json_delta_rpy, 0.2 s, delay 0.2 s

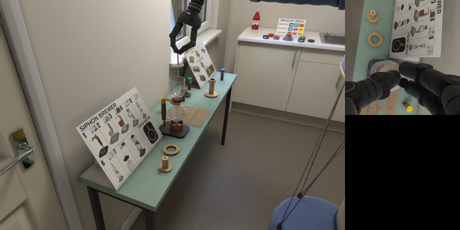R 872 166 458, 24 37 -90, 96 4 27, 0, tips 0 -14 176, 15 4 175, -15 14 178. Base. Camera 423 1225 775, 36 -79 -50, -91 -41 0

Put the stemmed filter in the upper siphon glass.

{"arm": {"position": {"x": 1.4, "y": 0.3, "z": -16.6}, "rotation": {"roll": -0.6, "pitch": -0.8, "yaw": 0.0}}}
